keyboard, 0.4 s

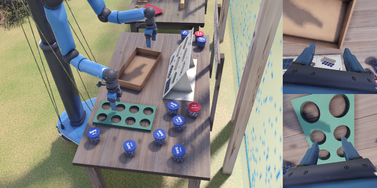R -232 1207 1126, 0 100 0, 23 0 97, 62. L -9 1135 1624, 0 100 -1, 41 0 91, 76. Base. Camera 1304, -5 71 70, 100 7 0

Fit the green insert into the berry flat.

R> d2 f38 s1 q1
